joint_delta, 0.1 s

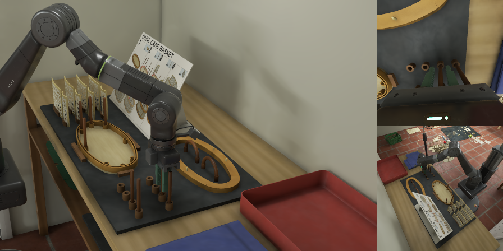R joints 41 50 62 0 68 -40, 479 -455 64, 0 0 -100, -3 -100 0, 28. Torso joints 372. Base. Camera -58 -1510 824, 45 78 -44, 87 -49 4

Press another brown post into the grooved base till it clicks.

R500503501500496500500 B500500500
